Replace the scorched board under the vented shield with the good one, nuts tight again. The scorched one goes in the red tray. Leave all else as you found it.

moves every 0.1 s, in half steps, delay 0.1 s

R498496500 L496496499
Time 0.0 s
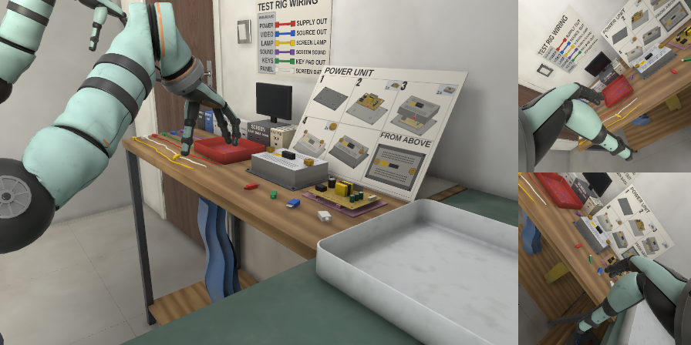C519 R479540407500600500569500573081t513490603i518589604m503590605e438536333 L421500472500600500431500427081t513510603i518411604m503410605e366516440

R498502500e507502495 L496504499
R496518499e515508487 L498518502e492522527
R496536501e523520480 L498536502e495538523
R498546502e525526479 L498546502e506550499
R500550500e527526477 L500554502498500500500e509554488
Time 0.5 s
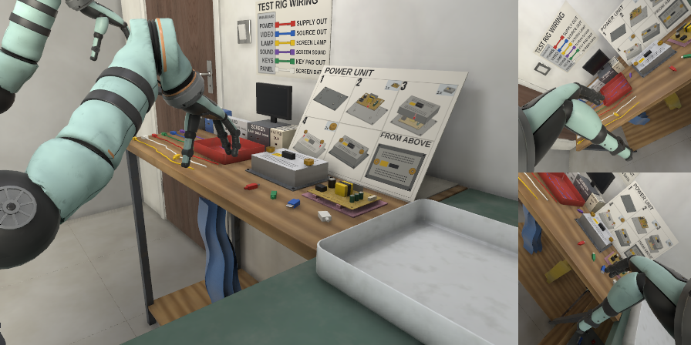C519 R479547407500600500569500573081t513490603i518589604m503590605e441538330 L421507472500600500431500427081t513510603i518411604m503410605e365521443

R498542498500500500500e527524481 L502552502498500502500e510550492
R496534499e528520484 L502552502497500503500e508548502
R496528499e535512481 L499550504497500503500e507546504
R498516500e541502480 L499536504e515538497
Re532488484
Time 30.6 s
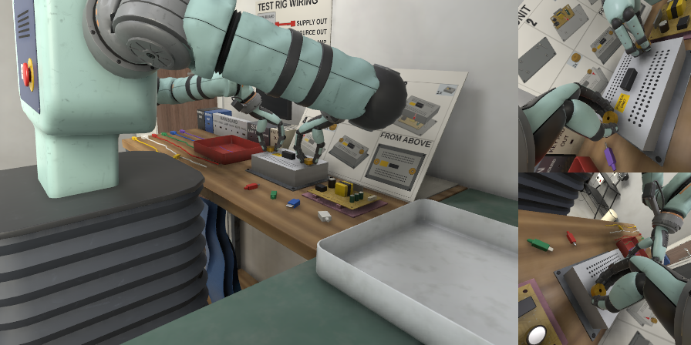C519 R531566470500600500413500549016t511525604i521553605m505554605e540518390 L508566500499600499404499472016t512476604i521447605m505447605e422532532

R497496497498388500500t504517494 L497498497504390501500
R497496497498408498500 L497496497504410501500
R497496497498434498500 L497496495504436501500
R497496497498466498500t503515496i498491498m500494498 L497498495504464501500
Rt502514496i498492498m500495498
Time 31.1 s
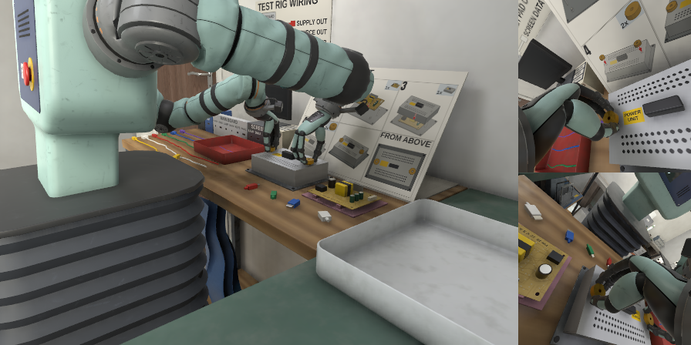C519 R531566470499600501408499461016t513524604i521553605m505553605e534512413 L508566501501600498462499407016t513476604i521447606m505447605e435547509

R497496495498498500500t501516495i498491497m500495498
Rt502518495i498490497m500494498 Lt500484495i498510497
Rt502519494m500494497
Rt501514496i499492498m500495498 Lt500488497i498507498m500506498
Rt500505499i500497499m500498499 Lt500496499i499503499m500502499
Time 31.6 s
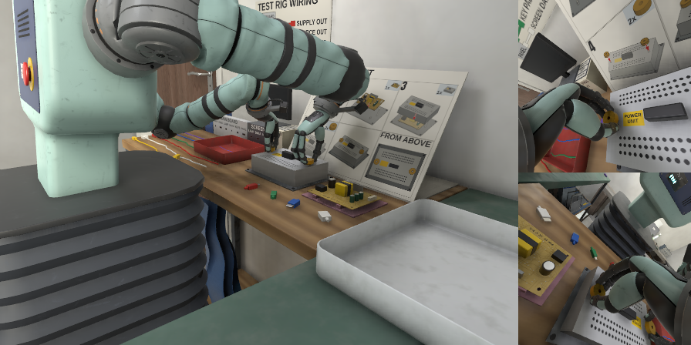C519 R530566470499600500410499457017t513523605i520553606m505552605e533512414 L508566501500600500467500406016t513476604i521447606m505447605e436549506

R498496498500502498500t500499500i500501500m500501500 L498496498500502500500t500501500i500499500m500499500
R498496498500508498500t500499500i500502500m500502500 L497496497500506500500t500501500i500499500m500499500
R498496498500516500500t500498500i500502500m500502500 L497498497500514500500t500502500i500498500m500498500
R498498498500536500500t500498500i500502500m500503500 L498498498500536500500t500503500i500498500m500498500
R498498498500558500500t500495500i500506500m500506500 L498496498500560502500t500506500i500493500m500494500
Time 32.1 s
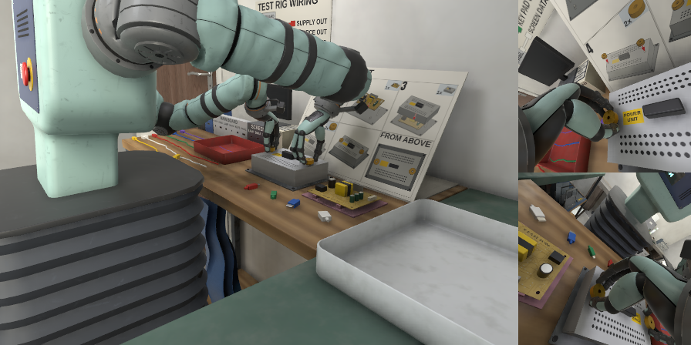C519 R530565470500600500406500466022t512521605i520555606m505555605e534512413 L508566500501600500459500409021t513478604i521444606m505444606e435547509

R497498497500584500500 L498496500500584502500t500504500i499494499m500494499
R497498495500604500500t500498499m500504500 L498496500498604500500m500496499
R499496496502612500500 L498494500498612500500i499499500m500499500
R500496498502612500500t500501500 L498494500498614500500
R500498498502614500500 L498496500498614500500
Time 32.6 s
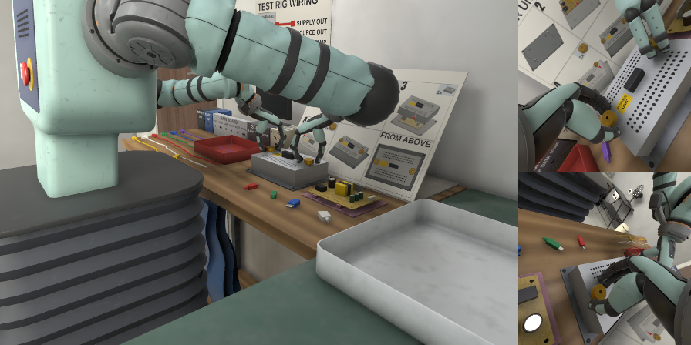C519 R530566470501600499414501551031t512517604i520561606m505561605e540518392 L508566500499600501403499475031t513482604i520438605m505439605e423533531

R498498500504614501500 L500496502496614499500
R496496499504612501500 L500496502496614499500
R497496497502612500500e497508469 L500494502496612499500
R496496499502614500500 L502494500498612500500
R498496502502614498500 L500496500498614500500
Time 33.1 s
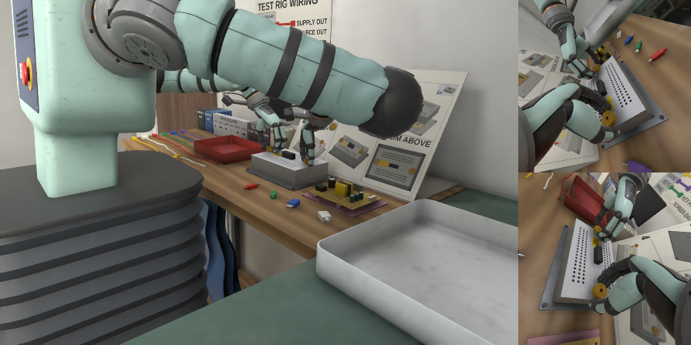C519 R530566470500600498504502600030t512518605i520561606m505561605e541519375 L508566500499600501432498573031t513482604i520439606m505439605e422522537

R498496502502614498500 L498496498498614502500
R498496500502614498500 L498494498498614502500
R498496500501614496500 L500494498498614502500
R498494500499610496500 L501496496500610500500
R498494502499590496500 L499496496502592500500
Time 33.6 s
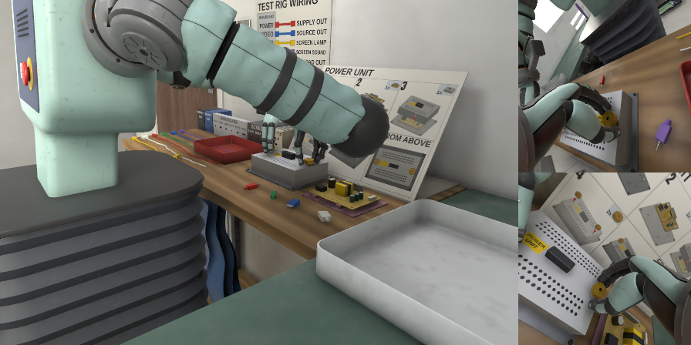C519 R530566470498600500590501543030t512518605i520561606m505561605e536529387 L508566501500600499532501595031t513482604i520439606m505439605e444517527

R498496502499566496500 L497494497502566500500
R496496501499536496500 L497494497502536500500
hold
hold
R498496498500500500500
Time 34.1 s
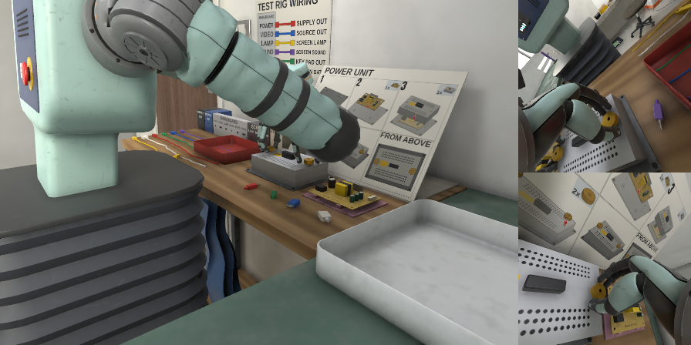C519 R530566470500600500600500504030t512518605i520561606m505561605e529534399 L508566500500600500568500574031t513482604i520439606m505439605e455513519

Rt500503500i500495500m500498500 Lt500498500i500504500m501503500
Rt500506500i500493500m500495500 Lt500495500i500506500m501505500
Li500506500m500505500
Rt500505500i500493500m500495500 Lt500496500i500506500m500505500
R497496497500498500500t500505500i499498499m500495500 Lt500501500i500506500m500505500
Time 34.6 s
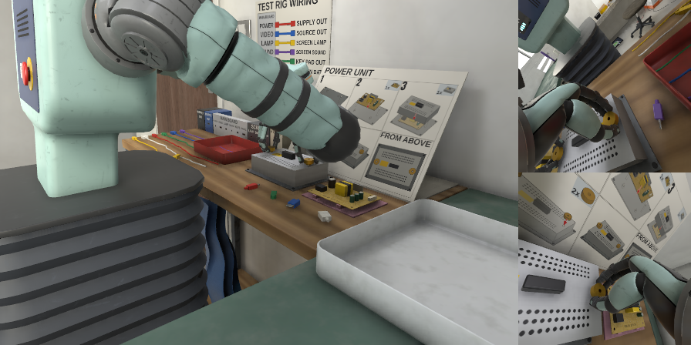C519 R531566470500600500600500504021t513522605i521555606m505556605e529534399 L508566500500600500567500574023t513479604i520444606m505444605e455513519

Rt500499500m500495500 L498498498500498500500i500506500m500505500
R498496500500498500500t500505498i499495498m500498499 Lt500499500i500502500m500501500
R498496500500494500500t501511497i499490498m500496498 L498496500500494500500t501492498i499505498m500503498
R497496497500488500500t502518494i499488497m500493496 L498498500500488500500t501485497i498507497m499506497
R497496497500470500500t501513497i499491498m500495498 L498498500500470500500t502482495i498510496m499508496
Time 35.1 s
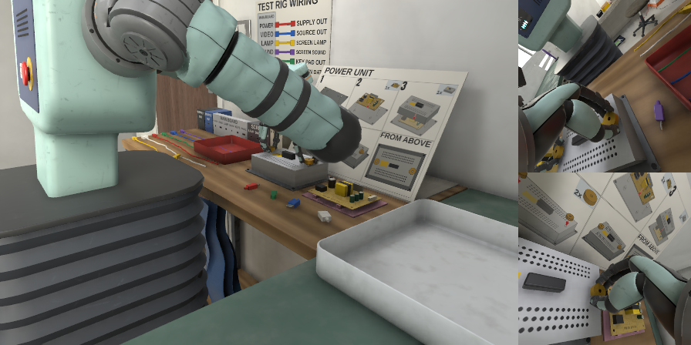C519 R531566470500600500600500508018t513524604i521553606m505555605e529534398 L508566500500600500565500576019t513478604i520447606m506447605e454513520

R498496498500448500500 L498496500500448500500
R498496498500420502500t501514496m499494498 L498498498500420498500i498511496m500509496
R497498497500398502500t501516495i498490497m499493497 L498498498500396498500i498510497
R497498497502388500500t501517494m500492496 L498496500498388500500
R498496498502384500500i497489496 L498498500498386498500t501483495
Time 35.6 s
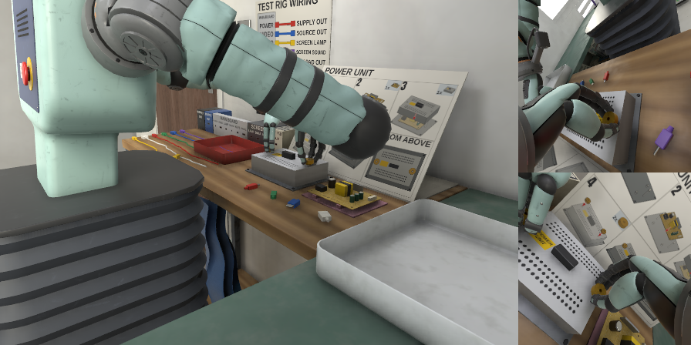C519 R530566470500600499571501570016t513525604i521553606m505555605e536529385 L508566500499600501500499600017t513477604i520448605m505447605e442518529

R498496498500384502500 L498498500500386498500
R498498498500386502500 L498498502500386498500e429512526
R500496498502386502500 L498498502498386498500
R500496498502386502500 L496498501498386498500
R500496498502386502500 L496498499500386498500e487524493
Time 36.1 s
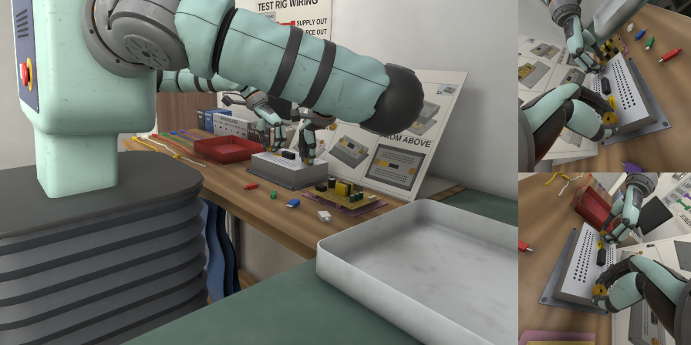C519 R530566470501600499470501595016t512526604i520553606m506555605e542518376 L508566500499600500411499546017t512477604i520448606m506447605e421522537

R500496500500386502500 L498498500500386498500
R498496500500386502500 L498498500500386498500
R496496499500386502500 L496498499502384500500
R496496499498386500500 L496498499502384500500
R496494499498388500500 L496496499504390501500
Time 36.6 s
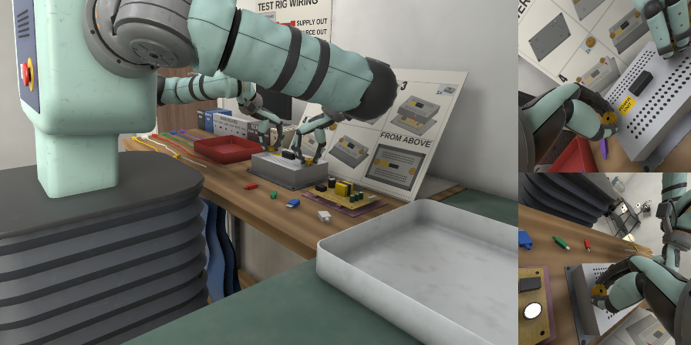C519 R531566470500600501402500518016t512525604i520552605m506555604e540516395 L508566500499600498418498443017t511476604i520448606m506446605e426531531

R496494499498408500500 L496496499504410501500
R496494501498434500500 L497496497504436501500
R496494499498464498500 L497496497504466501500
hold
L497496497502498500500
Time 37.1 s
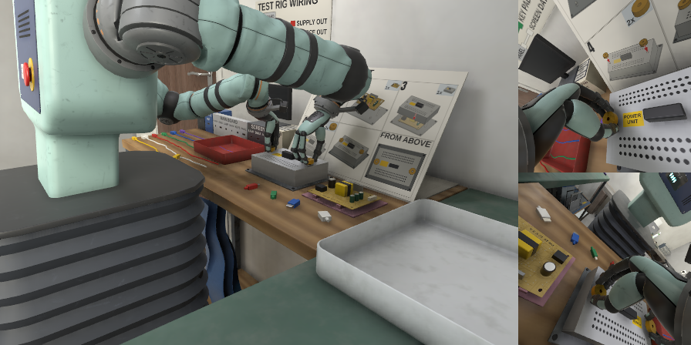C519 R531566470500600500410500457016t513525604i520552605m506554604e534512413 L509566500500600499466499406017t512476604i520448606m506446605e438541516

Ri499491498m499493498
hold
Rt501513496i499493498m500495498 Lt502490497i499506498m499506498
Rt500504499i499498499m500498499 Lt501496499i500502499m500502499
R496496499500502500500t500499500i499501500m501500500 Lt500501500i500499500m500499500
R496496499500506500500t500499500i499501500m500501500 L495496497500506500500t500501500i500499500
R497496497500514500500t500499500i500502500m500502500 L497496497500516500500t500502500i499498500m500498500
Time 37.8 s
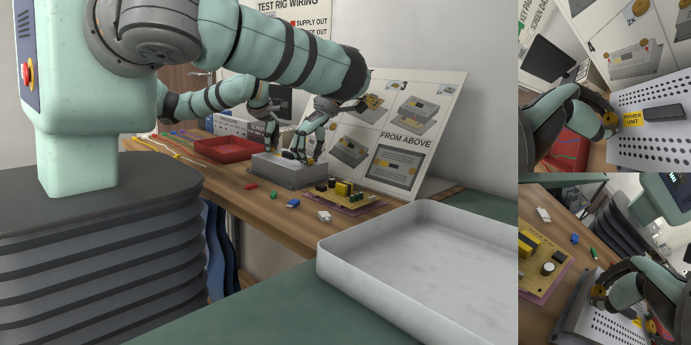C519 R530566470500600500409500458019t513523604i520553606m506555605e533512414 L508566500500600500466500406020t512478604i520446606m506445605e438541515

R498496498500534500500t500498500i500502500m500503500 L496498499500536500500t500502500i499498500m500498500
R498498500500558500500t500496500i500507500m500506500 L496498499500558500500t500505500i499494500m500495500
R497498497500584500500t500495500i500506499m500504500 L498496500500582500500t501504500i500492499
R498498498502604500500t500497500 L498496500498602500500i500494499
R500498498502612500500 L498496498498612500500t501501500i500498500
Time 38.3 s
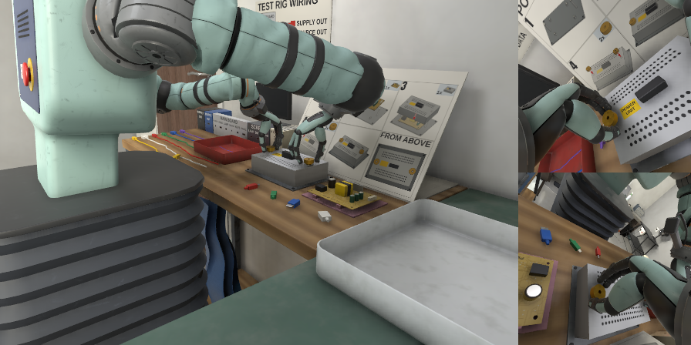C519 R530565470500600499401501511029t513518605i520560605m505560605e538515403 L508566500499600500423500436030t512482604i520439605m506440605e431534526

R499498496502614500500i500501500 L498496500498616500500
R498496498502612500500 L498496502498614500500
R498496498502612500500 L498494502496614499500
R498498498502612500500 L500496502496612499500
R497498497502612500500 L502494502498612500500e532488495
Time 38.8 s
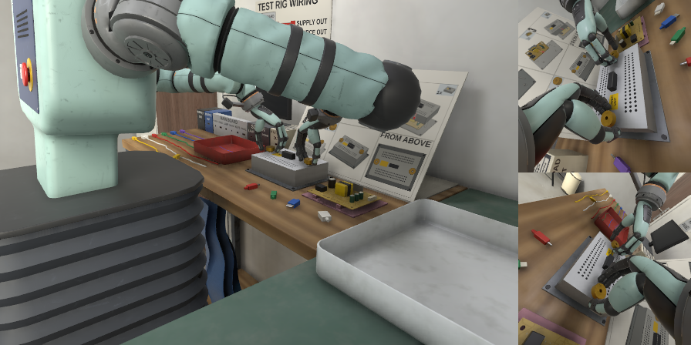C519 R531565470501600498463502593031t513517604i520561605m505560605e542517379 L508566500499600501408498539031t513483604i520439606m506439605e420522538

R496498499502614498500 L500494500498612500500
R498496500502614498500 L498496498496614501500
R498496500502614498500 L500496498498614502500
R498496500500614498500 L500494498498614502500
R500496500501614496500 L499494496498614502500
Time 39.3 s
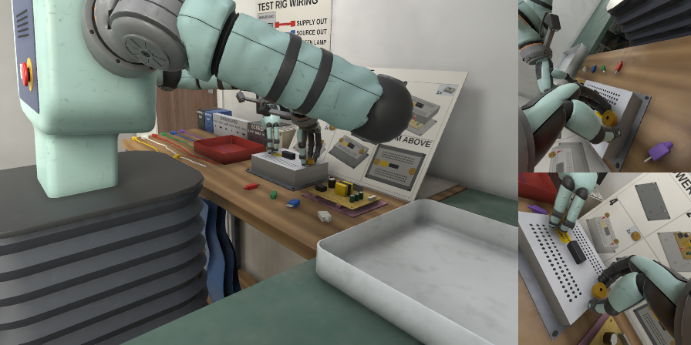C519 R530566470498600499564502577031t513517604i520561605m505560605e540521379 L508566501500600501490499600031t513483604i520439606m506439605e434519533

R498496502499610496500 L499494496500610500500
R498494502499590496500 L498496498502590500500
R498494500499564496500 L496496499502566500500
R496496499499534496500 L497496497502536500500
hold
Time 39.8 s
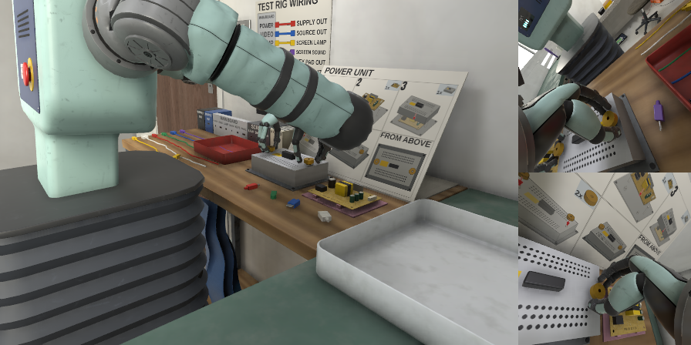C519 R531566470499600501600501506031t513517604i520561605m505560605e533529398 L508566500501600499566500575031t513483604i520439606m506439605e454513521

R498496500498502500500
L498496500
hold
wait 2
R497496497
hold
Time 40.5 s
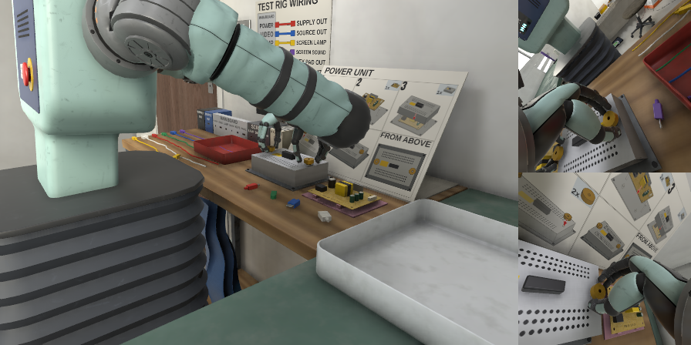C519 R530565470500600500600500504031t513517604i520561605m505560605e533528400 L508566500500600500567500574031t513483604i520439606m506439605e455513520

R498498498
R498498498
hold
hold
Rt500505500i500496500m500496500 Lt500495500i500506500m500505500
hold
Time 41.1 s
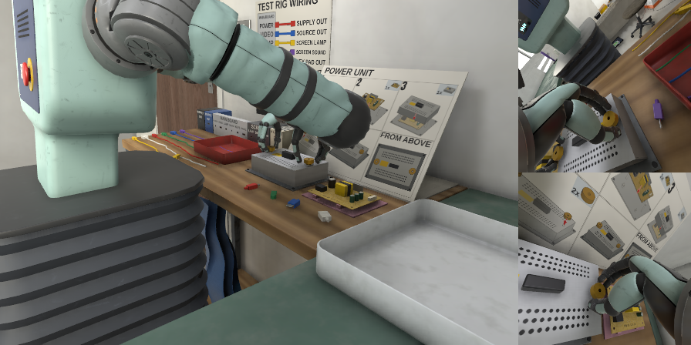C519 R530566470500600500600500504031t513517604i520561605m505560605e533528399 L508566500500600500567500574031t513483604i520439606m506439605e455513520

Rt500505500i500496500 Li500506500m500505500
Rt500505500i500496500m500496500 Lt500496501i500507500m500505500
R498496500500498500500t500504500i500496500m500496500 L497498497500498500500i500506500m500505500
R498496500500496500500t500499500i500496500 Lt500501500i500501499m500503500
R497496497500494500500t500501499i500499500m500501500 L498498500500494500500t501493498i500504498m500502499
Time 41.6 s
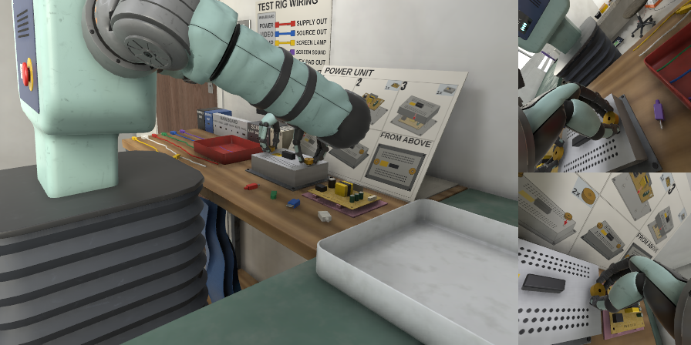C519 R530566470500600500600500505019t513523605i520556605m505555605e533529399 L508566500500600500567500574020t513479605i520447606m506446606e455513520

R497496497500488498500t500508498i499497499m500498499 L498498500500488500500t501486495i499507497m500504497
R498498500500470500500t501515496i499493498m500494498 L498496500500470500500t502481494i499510497m499507496
R498496500500448500500t501512497i499494498m500495498 L498496500500448500500
R497496497502420500500t501512496i499493498m500495498 L496496499500420500500i498510497m499508497
R496498499502398502500t502514496i499493498 L496496499500398500500
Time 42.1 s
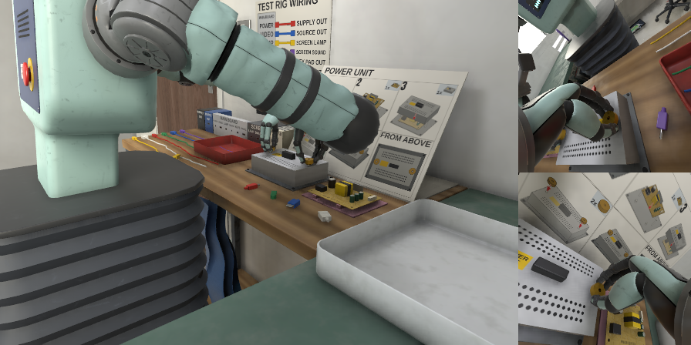C519 R530566470500600499593500536017t513525604i520555605m506554605e534529394 L508566500500600501540500592017t511476604i521447605m505447604e450515523

R496496499500388500500t502515496i499491498m499494498 L496496499500388498500t504483495m500507498
R496496499500384500500t502515495i499491497m499493497 L496496499500386498500m500506498
R496498499502384502500 L496496501498386498500
R497498497502386502500i498490497 L496498501498386498500
R497496497502386502500 L496498499498386498500
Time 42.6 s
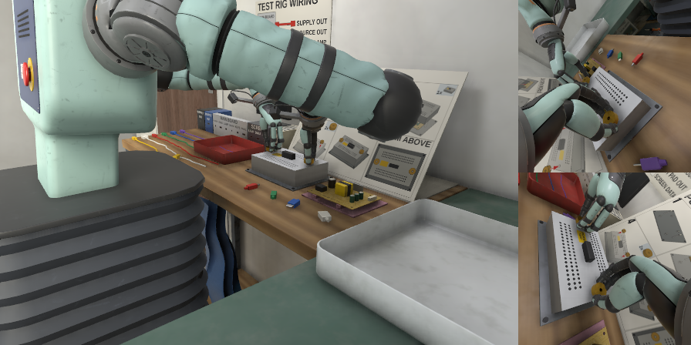C519 R531566470501600499513501599016t511526604i521556605m504554604e541519375 L508566500499600501439498579016t512476604i520447605m505447605e428520536

R496498499500386502500 L494498499498386498500
R498496500500388502500 L495498497500386498500
R496496499500386502500 L497498497500386498500
R496496499500384502500 L498496498500386498500
R496494499500384502500t505515496 L497494497502384498500
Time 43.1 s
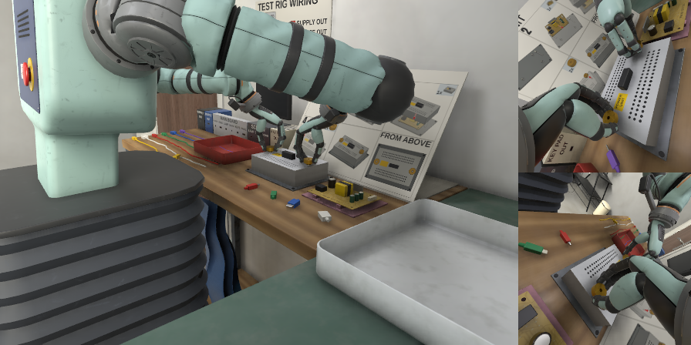C519 R531566470500600500418500558016t510525604i520555605m504554604e542515385 L508566500499600499401499483016t512475604i520446606m505447605e421523537

R497492497500386500500 L497494495502384500500
R495492497500390498500 L499492496502388500500i498512496
R497492497498410498500t505517494i499493498m500494498 L499490496504410501500
R497492497498434498500 L499492496506436501500
R497494497498464498500 L499494496504466499500
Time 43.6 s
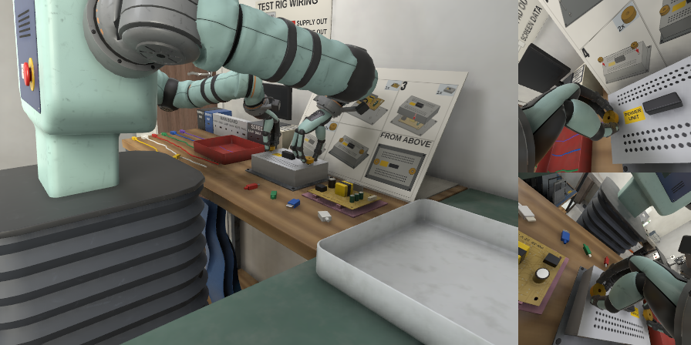C519 R530565470499600501406499466016t513524604i520554605m504552604e536512410 L508565501500600498458498409016t513476604i520446606m505448605e436533524

L499494496504488499500
L498494498502498500500
hold
Rt501517495m501496499
hold
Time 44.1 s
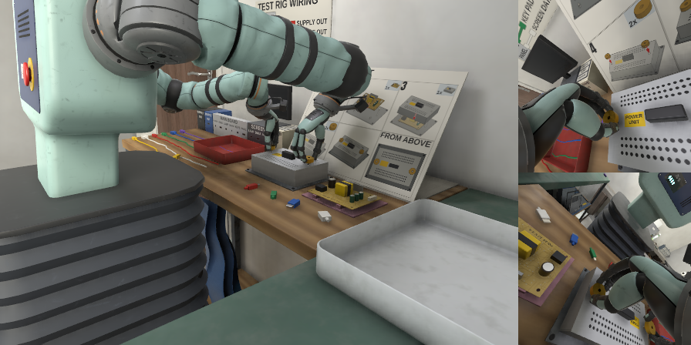C519 R530565470499600500410499457016t514524604i520555605m504552604e534510414 L508565500501600500467500406016t513476604i520446606m505448605e440533521

hold
L497496497
hold
L497494497
hold
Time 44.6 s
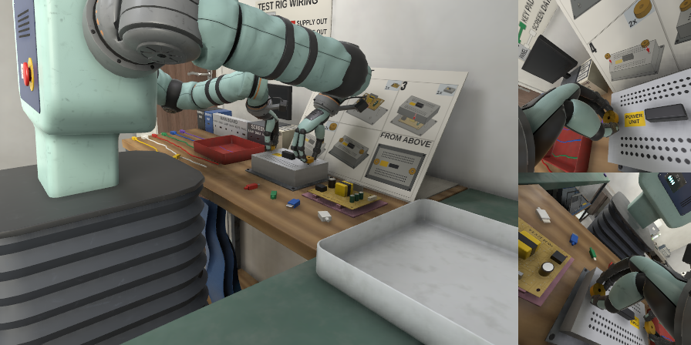C519 R530565470499600500410499457017t513524604i520554605m506553605e534510414 L508565500501600500467500406016t513476604i520446606m505448605e440533521

hold
hold
R497480495 L497478497e510480508
R497464495 L497462497500502500500e516456522
R490464490500510498500 L491462494500512500500e507456524
R481474484500522500500i499491497m499494497 L484472488500524500500e489476522
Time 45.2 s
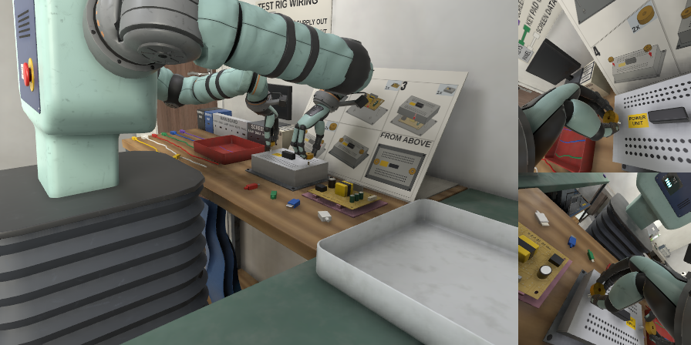C519 R530561470499600500410500457016t513525604i520555605m506553605e535508413 L508561500501600500466500406016t513476604i520446606m505448605e441528523

R468486477500540500500 L474486480500544502500e465508519
R456496468498558500500 L466496476500562502500e444526521
R445500460500568500500 L461500473500572500500e430530522
R442502457500572502500 L457502470500576500500e425520525
R442502457500574502500 L457502470500578500500e426504529
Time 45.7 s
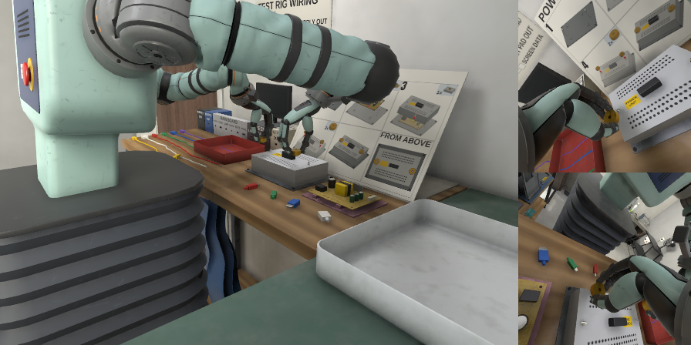C519 R521558463501600500400501498016t513525604i520555605m505553604e542511395 L501558495500600500427500431016t513476604i520446606m505449604e430530530

R442502457502574502500 L457502472498578500500e430492530
R442502457502574502500 L457502472498578502500e432486528
R441502459500574502500 L457502472498578502500t502483494m500504498
R443502459500572500500 L459500473498576500500
R445506461502566500500 L462504475498572500500
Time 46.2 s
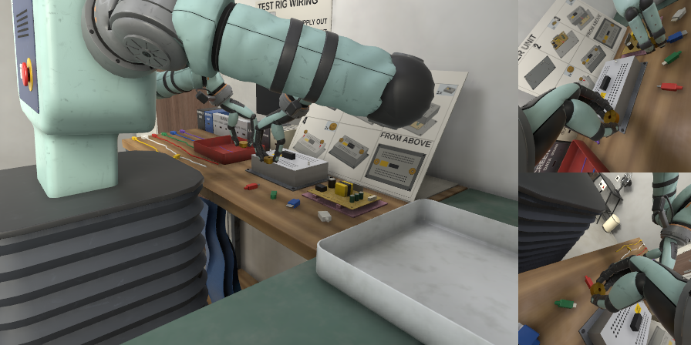C519 R505559452501600499423501563016t513525604i520555605m505553604e543514369 L489559488500600500400500499016t513476604i520446606m505449604e412527537

R457522470502550502500 L469518481498558500500
R471542482502534502500 L479536485498540502500
R484558490502518502500 L488558491500522502500
R495566497 L495572497
R498554498 L496560499
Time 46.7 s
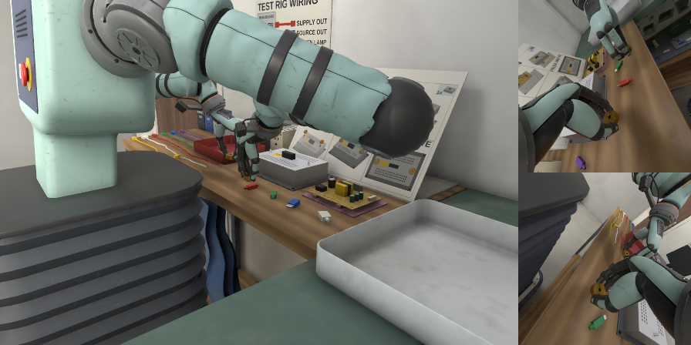C519 R495569445500600500455500589016t513525604i520555605m505553604e538522359 L482568483500600500410500544016t513475604i520446606m505448604e403528538

R498532498 L498536500
R496514499 L498516498500500500500
R498502500
hold
L498496500
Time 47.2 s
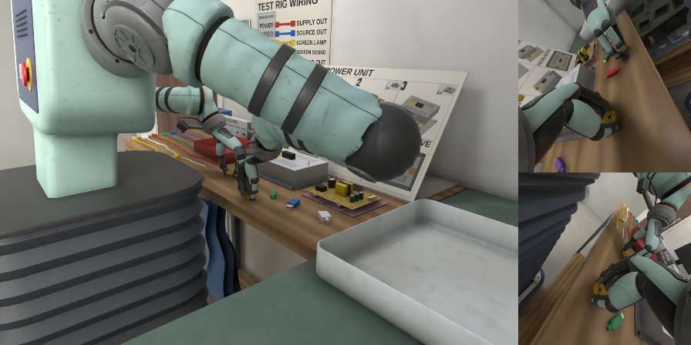C519 R495578445499600500455499589016t513525604i520555605m505553604e535528358 L482578483500600500411500545016t513475604i520446606m505448604e401533535

hold
hold
hold
L500498500
R500498500
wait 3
Rt500508498i499496499m500497499 Lt501492498i499507499m500502500
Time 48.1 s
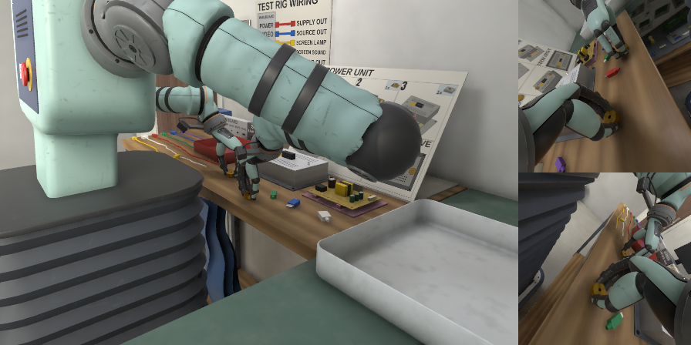C519 R495578445500600500455499589016t513525604i520555605m505553604e535527358 L482578483500600500411500545016t513475604i520446606m505448604e401533535

Rt500501500i500499500m500499500 Lt500501500i500501500m500501500
Rt500499500i500501500m500501500 Li500499500m500499500
Rt500499500i500502500m500502500 Lt500501500i500498500m500498500
Rt500498500i500502500m500502500 Lt500501500i500498500m500497500
Rt500498500i500503500m500503500 Lt500502500i500497500m500497500
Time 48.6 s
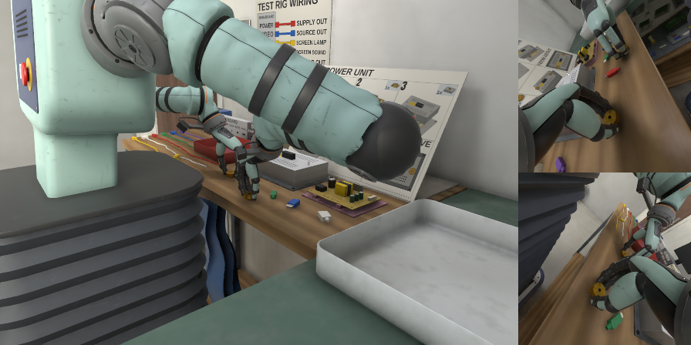C519 R495578445500600500455499589020t512523605i520557605m505555605e535527358 L482578483500600500411500545020t512478604i520444606m505446605e401533535

Rt500493500i500506500m500506500 Lt500509500i500492499m500491500
Ri500504500 Lt500509500i500491499m500490500
hold
Rt500498500m501502500
hold
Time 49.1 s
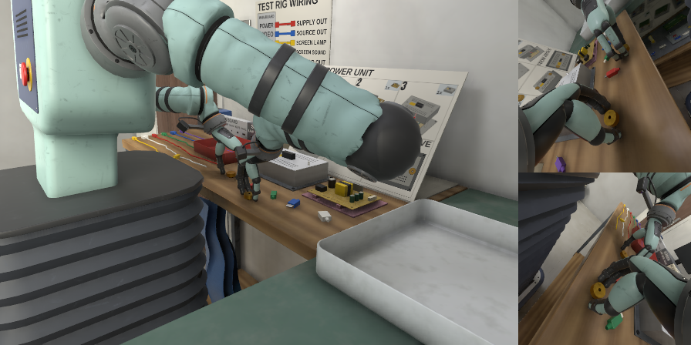C519 R495578445500600500455499589032t512517605i520562605m505561605e535527358 L482578483500600500411500545039t512487604i520435605m505435605e401533535

hold
Lm500499500
R498496498
hold
L498496500
R498486500 L498486500
R498466500 L498470498
R500440500 L500446500
R500416502500504500500e522458513 L500420502
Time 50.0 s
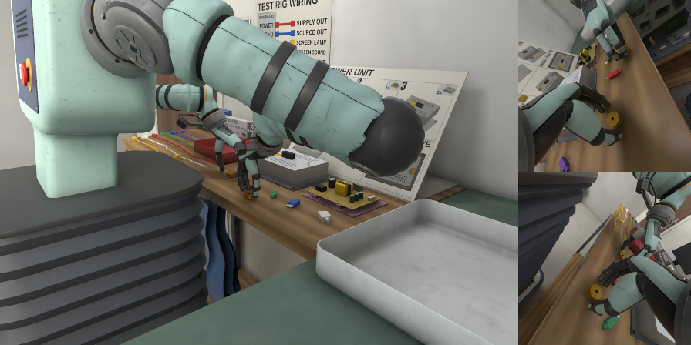C519 R495574445500600500455499589033t512516605i520562605m506562605e536525358 L482575483500600500411500545040t512487604i520434605m505434605e402531536

R506420511498514500500 L497412516500492500500
R516448528500528500500 L492422537500480500500
R526474549500548500500 L488442563500466500500e465452519
R535490565500564500500 L485464589500454500500e444460512
R542496572500574498500 L482476602500448500500
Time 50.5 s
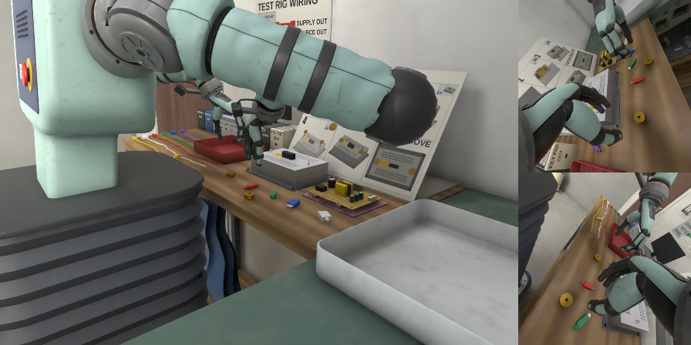C519 R499559451500600500476500597033t512516605i520562605m506562605e541519365 L481555491500600500405500531041t512487604i520434605m505434605e400517542

R543498575500578498500 L484482601500448500500
R545498577502578498500 L486486583500456500500
R545498577502578498500 L490490557500470500500
R544498573500576498500 L496492530502484500500
R539498566501570496500 L498496510502494500500
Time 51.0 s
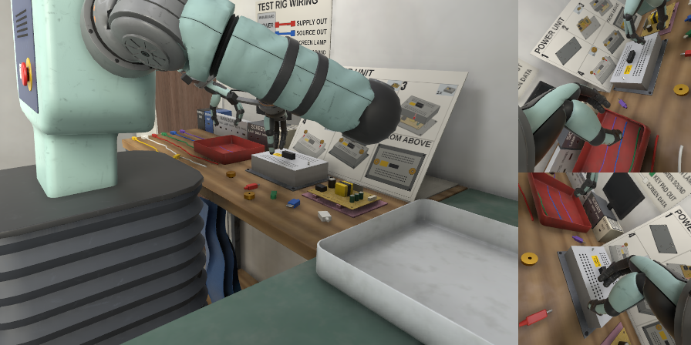C519 R512558473499600500546501589033t512516605i520562605m506562605e538524387 L478551515500600499401500489041t512487604i520434605m505434605e386508544

R532506552501556496500
R519524533500536498500
R509532514500520498500 L499496496
R503534503
R500524498
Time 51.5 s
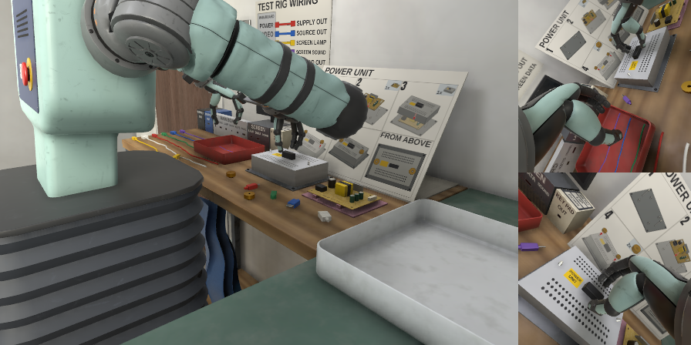C519 R519563485499600499580501560033t512516605i520562605m506562605e532526403 L477551517500600500401500487041t512487604i520434605m505434605e386507544

hold
hold
hold
Rt500506500i500495500m500496500
R501498496
Rt500506500i500495500m500496501
